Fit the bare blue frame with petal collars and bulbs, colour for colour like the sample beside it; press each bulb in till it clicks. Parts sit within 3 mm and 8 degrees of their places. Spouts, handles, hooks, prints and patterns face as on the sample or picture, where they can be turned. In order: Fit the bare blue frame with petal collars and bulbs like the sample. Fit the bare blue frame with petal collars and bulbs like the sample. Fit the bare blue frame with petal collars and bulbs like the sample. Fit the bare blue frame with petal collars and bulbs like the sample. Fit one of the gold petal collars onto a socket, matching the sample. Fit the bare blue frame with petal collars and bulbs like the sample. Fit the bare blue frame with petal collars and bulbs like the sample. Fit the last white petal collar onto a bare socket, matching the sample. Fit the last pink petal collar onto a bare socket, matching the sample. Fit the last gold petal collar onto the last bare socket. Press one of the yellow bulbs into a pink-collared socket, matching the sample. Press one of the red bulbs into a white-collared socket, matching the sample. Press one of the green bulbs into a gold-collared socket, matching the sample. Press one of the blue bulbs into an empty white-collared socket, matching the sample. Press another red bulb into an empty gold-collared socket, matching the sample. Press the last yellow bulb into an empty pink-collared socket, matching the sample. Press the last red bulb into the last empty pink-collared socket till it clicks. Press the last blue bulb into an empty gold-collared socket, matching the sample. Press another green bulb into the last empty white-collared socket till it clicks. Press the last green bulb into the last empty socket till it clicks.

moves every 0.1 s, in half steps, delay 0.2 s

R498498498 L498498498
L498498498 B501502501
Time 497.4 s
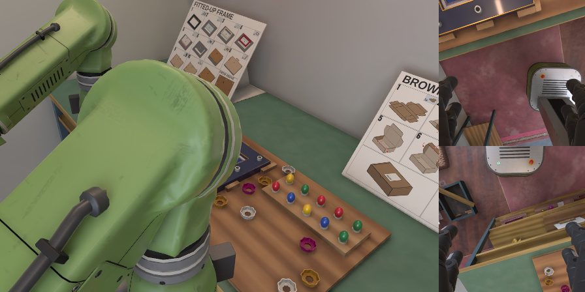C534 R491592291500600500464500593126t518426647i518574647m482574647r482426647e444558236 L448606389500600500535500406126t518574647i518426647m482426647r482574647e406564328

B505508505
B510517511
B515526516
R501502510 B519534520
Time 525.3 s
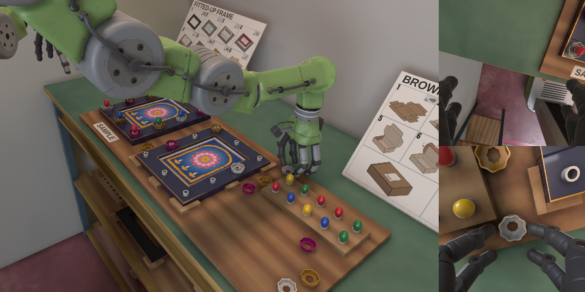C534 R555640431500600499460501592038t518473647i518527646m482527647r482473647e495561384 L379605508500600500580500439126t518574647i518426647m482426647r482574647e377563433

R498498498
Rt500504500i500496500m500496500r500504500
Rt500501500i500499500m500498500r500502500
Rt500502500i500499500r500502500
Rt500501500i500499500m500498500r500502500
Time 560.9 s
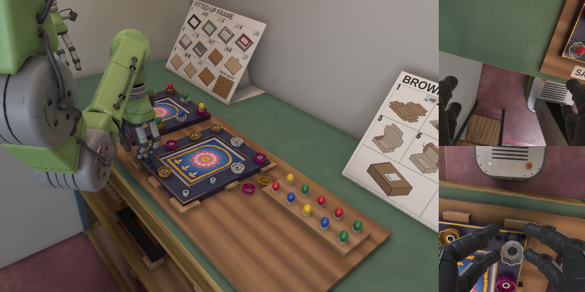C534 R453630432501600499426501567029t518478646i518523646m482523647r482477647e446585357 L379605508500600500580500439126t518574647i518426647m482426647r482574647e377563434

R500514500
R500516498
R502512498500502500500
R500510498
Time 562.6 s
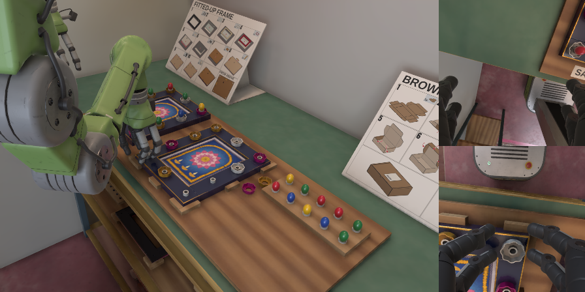C534 R454632432501600500427500569038t518473646i518527646m482527647r482473647e446585357 L379605508500600500580500439126t518574647i518426647m482426647r482574647e377563433

R576486474505528493500
R577492472505534491500
R575496472505538489500
R570496474505538489500
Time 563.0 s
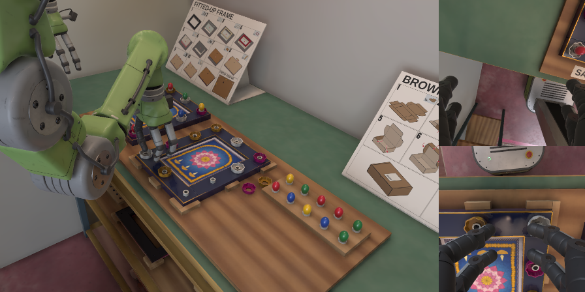C534 R469629427504600503442500581038t518473646i518527646m482527647r482473647e447586353 L379605508500600500580500439126t518574647i518426647m482426647r482574647e377563434

R564498475505538489500
R560498476505538487500
R558498478503536488500
R556498478503536488500
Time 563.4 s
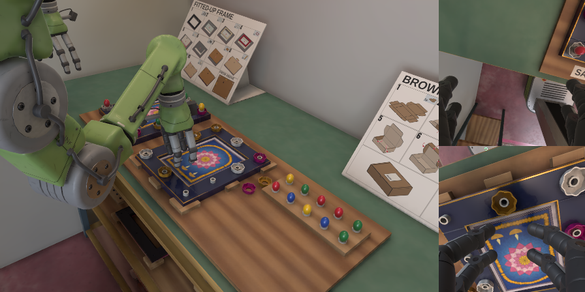C534 R483628423513599505467500594038t518473646i518527646m482527647r482473647e447587351 L379605508500600500580500439126t518574647i518426647m482426647r482574647e377563433

R556498478503538488500
R554496478501538488500
R554496478501538488500
R556498478499536488500
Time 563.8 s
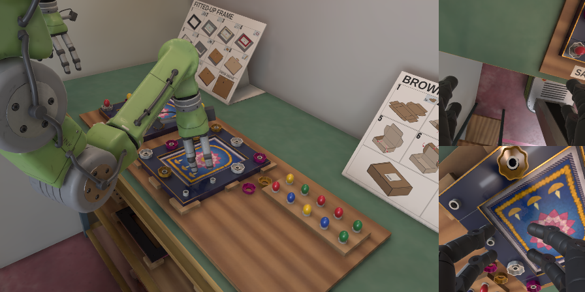C534 R496628418522598501494500600038t518473646i518527646m482527647r482473647e448587351 L379605508500600500580500439126t518574647i518426647m482426647r482574647e377563433

R558498478499538488500
R560498477499538488500
R566500477497538488500
R570504476497536490500
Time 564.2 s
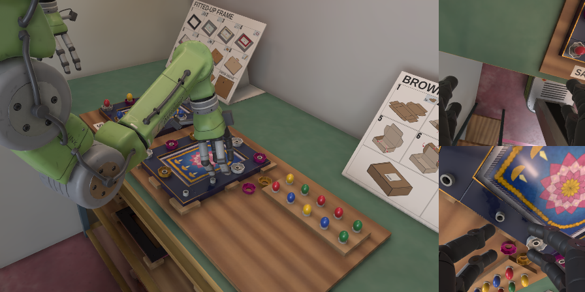C534 R509627414529596494522500598038t518473646i518527646m482527647r482473647e451587355 L379605508500600500580500439126t518574647i518426647m482426647r482574647e377563433

R568510477497532490500
R562516479497526492500
R540522484497516494500
R521520492500508496500
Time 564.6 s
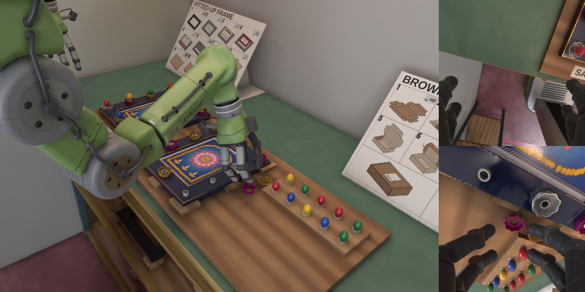C534 R523630409532593484545500590038t518473646i518527646m482527647r482473647e456586360 L379605508500600500580500439126t518574647i518426647m482426647r482574647e377563433

R506512495500504498500
hold
R498500498
hold
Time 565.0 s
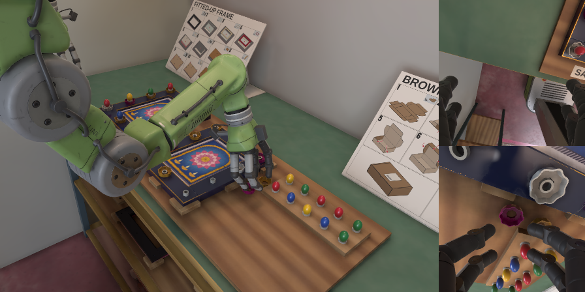C534 R526633408532593482548500587038t518473646i518527646m482527647r482473647e457586360 L379605508500600500580500439126t518574647i518426647m482426647r482574647e377563433

R500502498
R500510498
R498520498
R498522498
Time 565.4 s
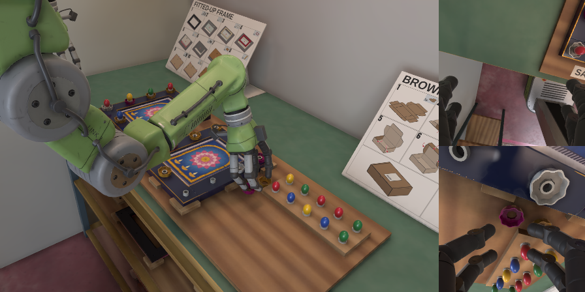C534 R526634408532593482548500588038t518473646i518527646m482527647r482473647e457587360 L379605508500600500580500439126t518574647i518426647m482426647r482574647e377563433

R498520498
R500514498
R500508498
hold
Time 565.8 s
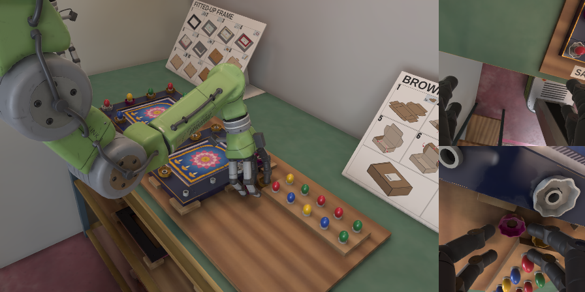C534 R526638408533593482548500588038t518473646i518527646m482527647r482473647e457587360 L379605508500600500580500439126t518574647i518426647m482426647r482574647e377563433

hold
Rt500503500i500498500m500497500r500503500
Rt500501500i500499500m500498499r500502499
Rt500501500m500498499r500502499
Rt500501500i500498500m500498500r500502500
R500500498
R500498498r500501500
R500492498i500498500m500499500r500501500
R498478498t500501500i500498500m500498500r500501500
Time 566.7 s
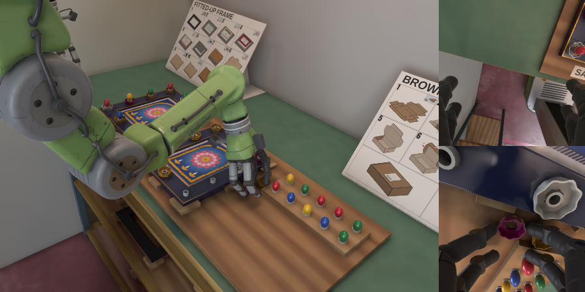C534 R526638408533593482548500588034t518475646i518526646m482524647r482476647e457587360 L379605508500600500580500439126t518574647i518426647m482426647r482574647e377563433

R494464497500502498500r500501500
R485462494500504498500t500501500m500499500
R487480493t500501500i500499500m500499500r500502500
R494494497m500501500r500501500
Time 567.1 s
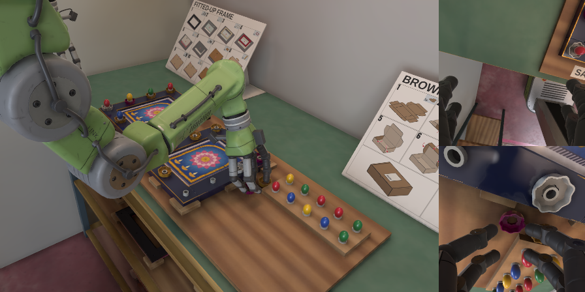C534 R525633408533593482549500587031t518476646i518523646m482522647r482477646e456587359 L379605508500600500580500439126t518574647i518426647m482426647r482574647e377563433

hold
Rr500499500
Rt500499500i500502500m500502500r500498500
R506504499t500496500i500504500m500504500r500495500
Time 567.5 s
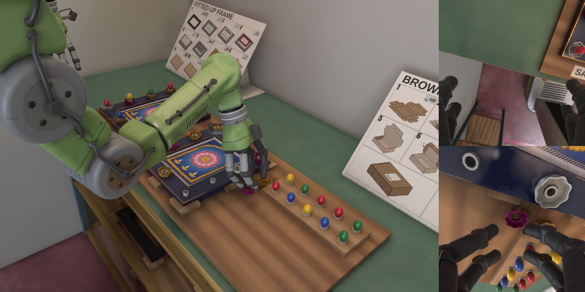C534 R523632408533593481550500587030t518477646i518523646m482523647r482478646e456587359 L379605508500600500580500439126t518574647i518426647m482426647r482574647e377563433

R512512501500498500500m500504500
R512522501
R508532499500498500500
R502526500
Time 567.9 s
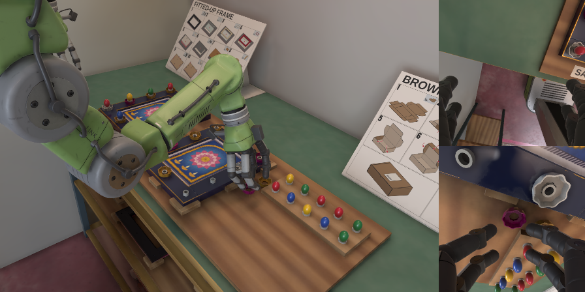C534 R525634408533592481549500587036t518474646i518526646m482526647r482474646e457587360 L379605508500600500580500439126t518574647i518426647m482426647r482574647e377563433

R500514498
R500504498
hold
Ri500501501
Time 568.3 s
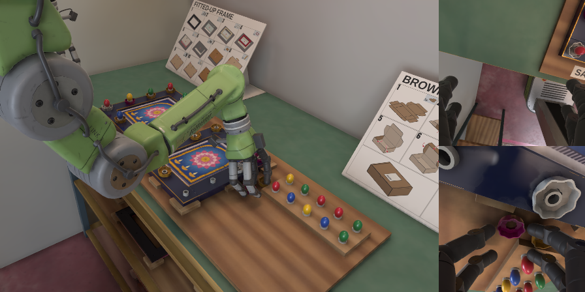C534 R526638408533593481549500587037t518473646i518527646m482527647r482473646e457587360 L379605508500600500580500439126t518574647i518426647m482426647r482574647e377563433

Rt500504500i500497501m500496500r500503500
Rt500501500i500499500m500498500r500501500
Rt500501500m500498500r500502500
Rt500501500i500498500m500498500r500502500
Ri500498500
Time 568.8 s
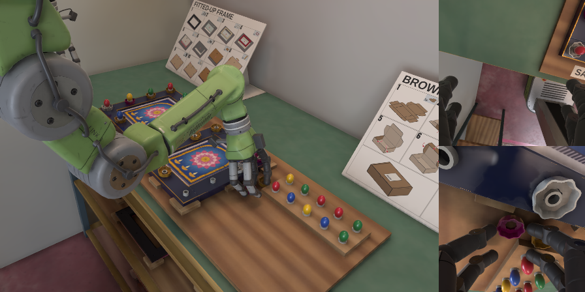C534 R526638408533593481549500587035t518475646i518526646m482525647r482474646e457587360 L379605508500600500580500439126t518574647i518426647m482426647r482574647e377563433

Rt500501500
Rt500501500i500498500m500499500r500501500
Ri500498500m500499500r500501500
hold
R500498496i500498500r500501500
R498490496t500501500m500499500
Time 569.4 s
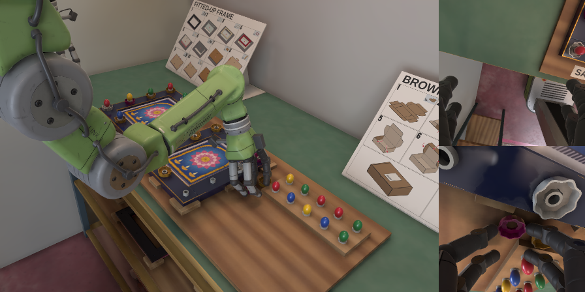C534 R526638408533593482549500587032t518477646i518525646m482523647r482477646e457587360 L379605508500600500580500439126t518574647i518426647m482426647r482574647e377563433

R498476498i500498500r500501500
R492460497500502500500
R471450491500506500500t500501500m500499500r500501500
R446450482500508500500i500499500
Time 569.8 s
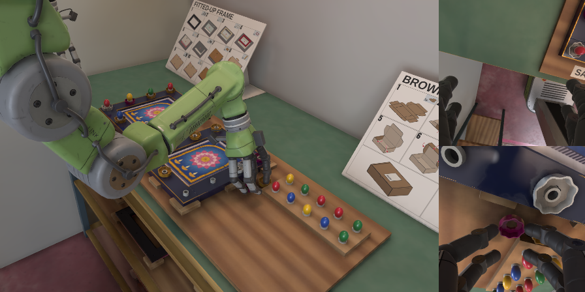C534 R525634408533593481549500587029t518477646i518523646m482522647r482478646e457587360 L379605508500600500580500439126t518574647i518426647m482426647r482574647e377563433

R419464474500512500500r500501500
R402480470500516500500i500499500
R398492467500516500500
R402500468500516502500i500499500
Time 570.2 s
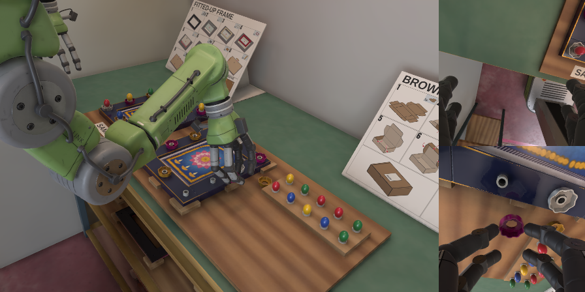C534 R509626403532593479556499583028t518478646i518522646m482521647r482479646e450587353 L379605508500600500580500439126t518574647i518426647m482426647r482574647e377563433

R417504473498512502500
R433508479498508502500
R454510485
R475510489500504500500
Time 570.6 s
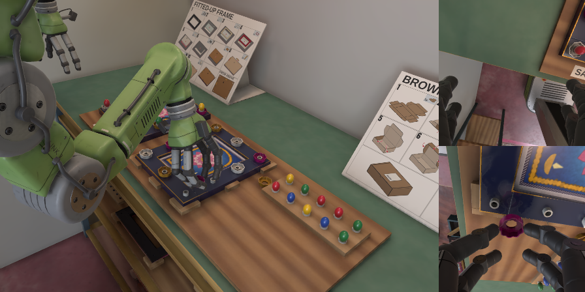C534 R492626398530593477563500578028t518478646i518522647m482521647r482479646e444587344 L379605508500600500580500439126t518574647i518426647m482426647r482574647e377563434

R489506495
hold
hold
hold
